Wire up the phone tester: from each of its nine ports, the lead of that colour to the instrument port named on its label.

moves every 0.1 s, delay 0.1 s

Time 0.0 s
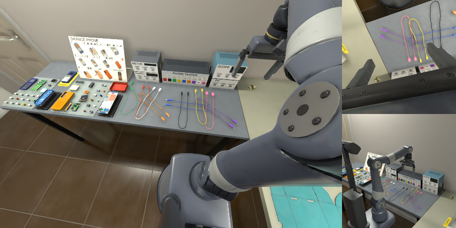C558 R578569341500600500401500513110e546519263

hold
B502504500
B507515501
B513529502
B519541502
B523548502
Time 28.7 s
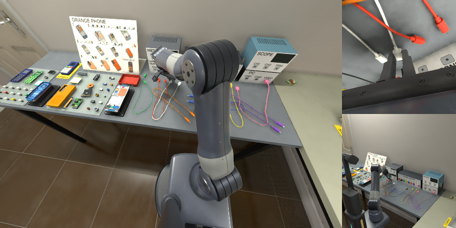C558 R505621397522591536415500553016e524535305

R536484473499496500500
R544492471499496500500
R545496471500496500500
R546497471500496500500
R545497472500496500500
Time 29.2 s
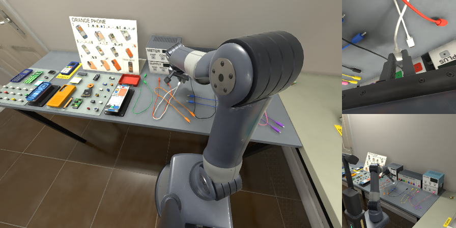C558 R523613384520591537412500548016e535525289

R545497472499496500500
R546497472499496500500
R547497474500496500500
R548497476500495499500
R549498479500495499500
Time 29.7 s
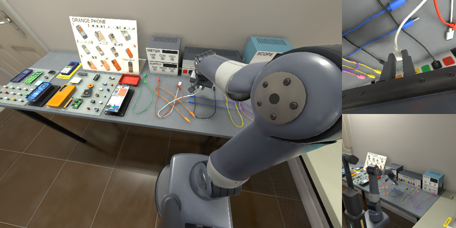C558 R547612369516591539409499540016e544520272

R551499483500496500500
R552499488499496500500
R552499492499496499500
R553500496500496499500
R553500499500496499500
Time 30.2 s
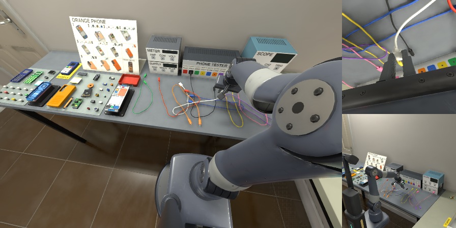C558 R575612361513591540405499532016e546519266

R553500499500495499500
R553500499500495500500
R553500502500496500500
R552500505500496499500
R550501512500496499500
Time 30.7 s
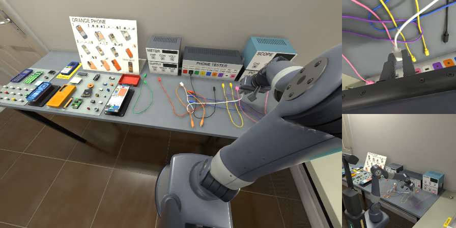C558 R603612361509591541403499524016e555521275

R548501520500496499500
R544502528500496500500
R538502534500497500500
R534503538500497499500
R531505538
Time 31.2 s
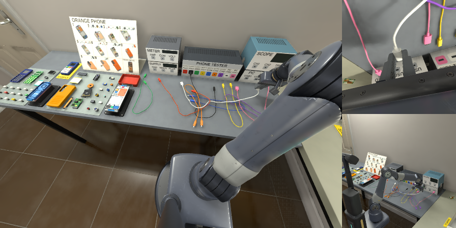C558 R628612373506591541401499517016e572529290

R523511532501498500500
R515516526
R508516517
R503513510
R500507504
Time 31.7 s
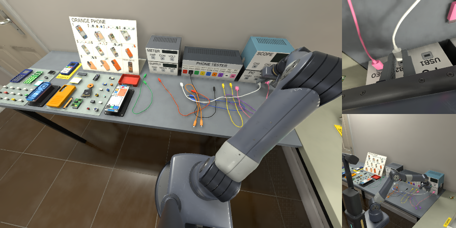C558 R639619389505591541401499514016e583541304

hold
hold
hold
hold
hold
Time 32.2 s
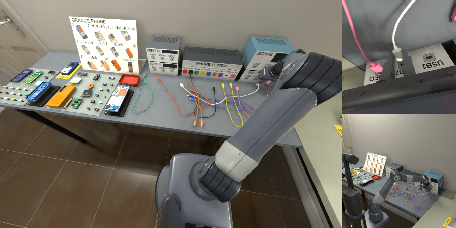C558 R639621390505591542401499514016e584542305

hold
R499498499
hold
hold
hold
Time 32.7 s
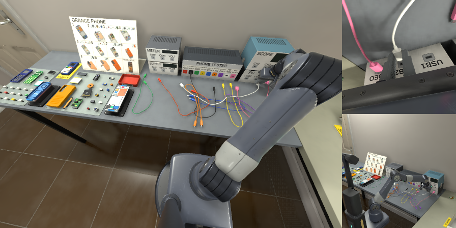C558 R639621390505591542401499514016e584542305

R500499501498500500500
R500499502497500500500
R500499504496500500500
R500499505496500500500
R500499506
R500499506
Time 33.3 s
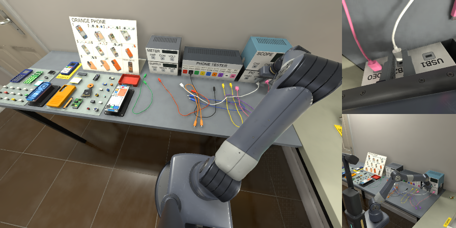C558 R639620392505593537401500514016e584544308

R501499507
R501500508501500500500
R501500510502500500500
R501500513503500499500
R501500514504499499500
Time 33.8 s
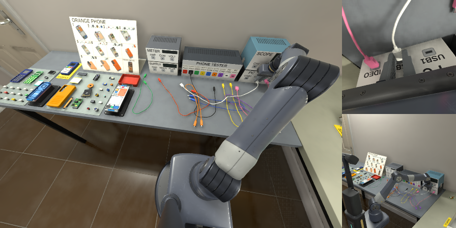C558 R640620395505593536401500514016e585547310

R502500516505500499500
R502500517507500499500
R502499516509500498500
R502499513507500498500
R501500511504500498500
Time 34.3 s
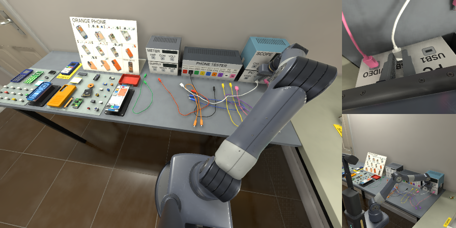C558 R640620397505592538401499514016e586547311

R500500507502500499500
R500500504500500499500
R499500502499499500500
R499500500499499500500
hold
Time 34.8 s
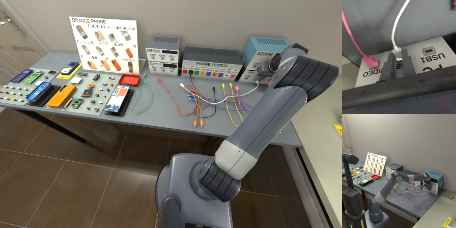C558 R640620396505593536401500514016e585547310

R499500500500500500500
hold
hold
R499500500500500500513
hold
hold
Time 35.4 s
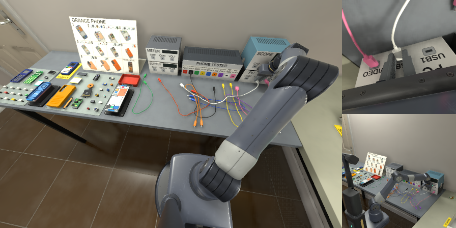C558 R640620396505593536401500514020e585547310

hold
R500496497
R499491495
R497484491500499500500
R493477487500498500500
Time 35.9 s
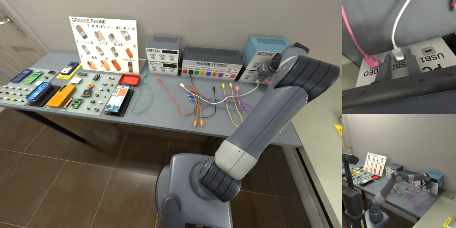C558 R640619395505593536401500514029e585546310

R483479485500495500500
R469486486500491500500
R458494489501488500500
R453498491501486500500
R450500491501485501500
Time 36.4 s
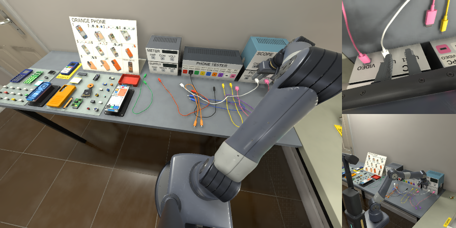C558 R627611388501593537400500502029e577537302

R451501492501485501500
R451501492501484500500
R450501492500484500500
R450501492500485501500
R451501492501485501500
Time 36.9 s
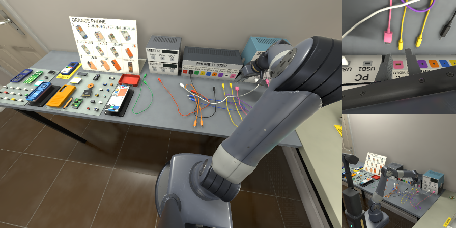C558 R601612384490592537404501473029e566529295

R451501491501485501500
R451501491501485501500
R451501491500485501500
R452501492500485501500
R452501492501485501500
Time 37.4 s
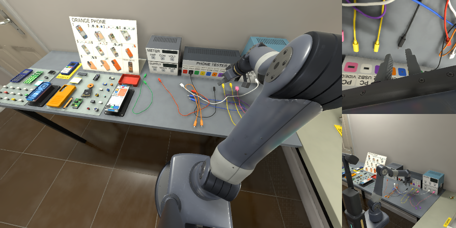C558 R574613380479592534415500447029e557525289

R451501491501484501500
R453501492501485501500
R457501493500487501500
R465501493500489501500
R476500495500492501500
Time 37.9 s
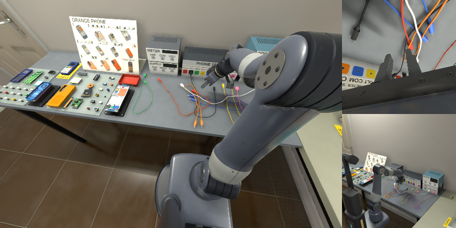C558 R548614376470591528433500426029e550523286

R488499497500496501500
R496499499
hold
hold
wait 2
R501500500
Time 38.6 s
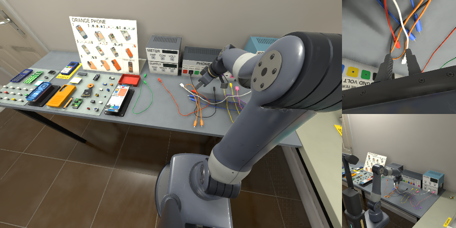C558 R541614375467591526438500421029e549523285

hold
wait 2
R505502496500500500497
R510505492501500500496
R517509487
R522512484500501500497
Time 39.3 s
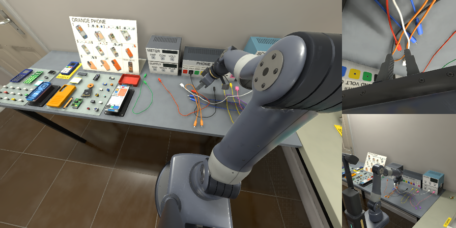C558 R543615373467591526438500421025e549523285

R519514486
R512514491500500500497
R506515496
R501514499500500500497
R498512501
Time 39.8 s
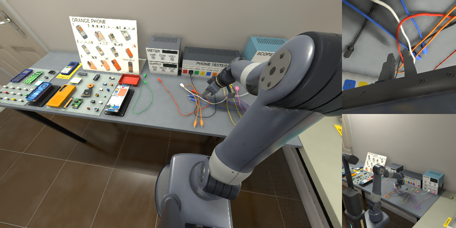C558 R551623368467590527438500422019e552523285

R497510501
R499506501
hold
hold
R500499499500500500497
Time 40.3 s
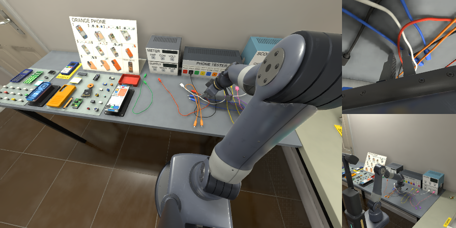C558 R551627369467590527438500422016e552524288

R500499499500500500496
R500499499500500500497
hold
R500500500500500500497
hold
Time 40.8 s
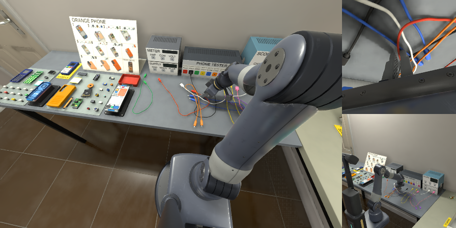C558 R550627368467590527438500422009e552524287

R501499499
R504498496
R508498494
R513497492500502500500
R516497492500505500500
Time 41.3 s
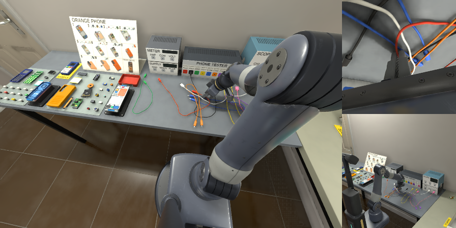C558 R552626367467590527438500422003e553524287

R517499493500507500500
R516500494500508499500
R515499495500508499500
R514499495500508500500
R512500496500507500500
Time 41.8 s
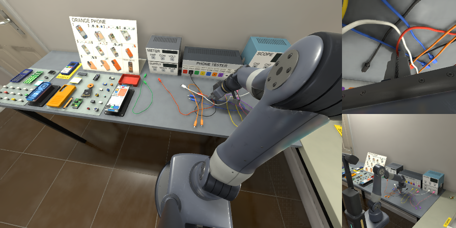C558 R560626364471591531428500430003e553523283

R509500497500505500513
R505500498
hold
hold
hold
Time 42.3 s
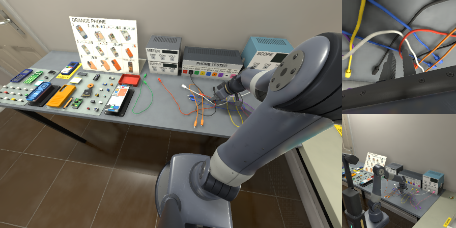C558 R564626363473591533424500436016e554523282

hold
hold
R500494500
R500487501500500500513
R498479503
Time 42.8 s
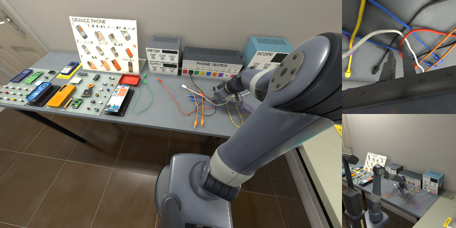C558 R564625363473591532424500435016e554522281

R494474506
R488478514
R483486520
R484494519
R489497512
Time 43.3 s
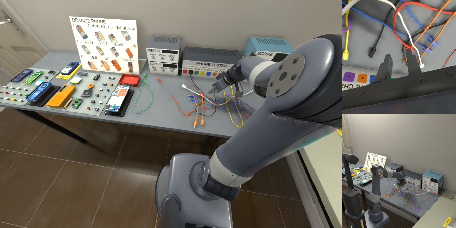C558 R560615369473591532424500435029e551522279

R495499506
hold
hold
hold
R500500499500498500500
R499500499500496500500
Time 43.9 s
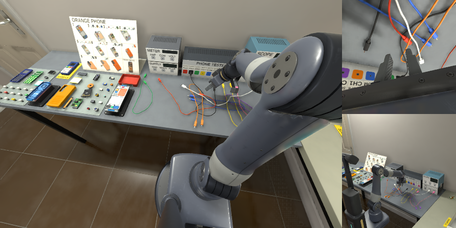C558 R557614372473591532424500435029e551522281

R497499498500491500500
R496499497500487500500
R495500497500484500500
R494500497500483501500
R495500497500484501500
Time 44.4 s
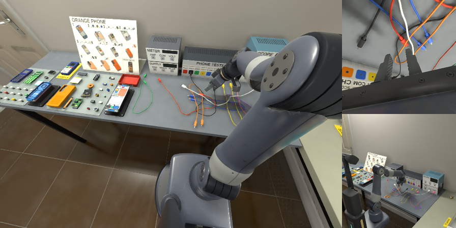C558 R555614371467591527437500422029e552523284

R496500497500486500500
R496499498500489500500
R497499499500493500500
R499500499
hold
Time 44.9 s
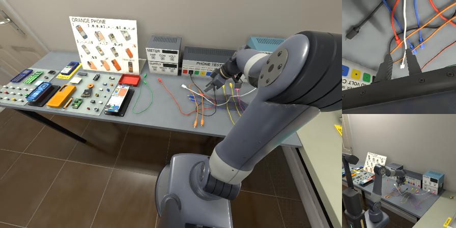C558 R552614370462591518457500410029e553524287

hold
hold
R502502499499500498488
R504506498498500496500
R507510497497500492500
R508514497496500490500
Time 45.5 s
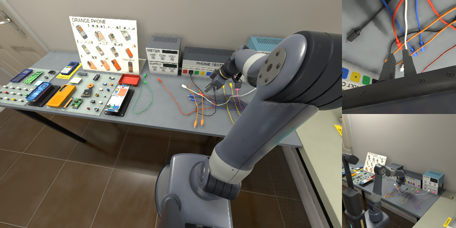C558 R554616370466592516457500410017e553524288

R507516497495500490500
R505518498496500491500
R501518499497500493500
R496516500498500496500
R492510502
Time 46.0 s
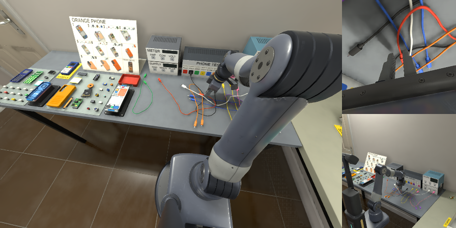C558 R556625369481598509457500410017e552526292

R490504503
R491500503501500503500
R494499503502500505500
R495499502503500505500
R495500501503500505500
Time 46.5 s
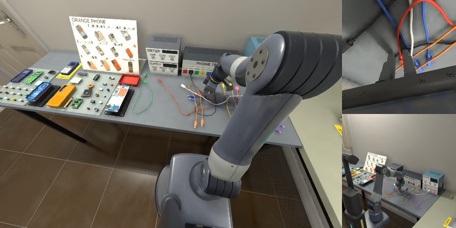C558 R551627371477597511457500410017e551526294

R496500502502501505500
R496500502502500505500
R496500501502500504500
R497500501502500504500
hold
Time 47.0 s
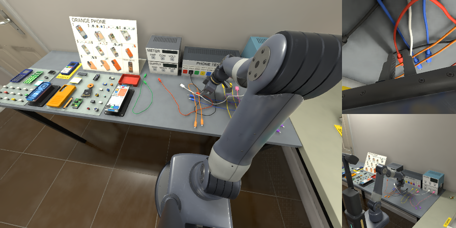C558 R549627372469594515457500410017e552526294

R499500499501500502500
hold
hold
R500500500501500501500
hold
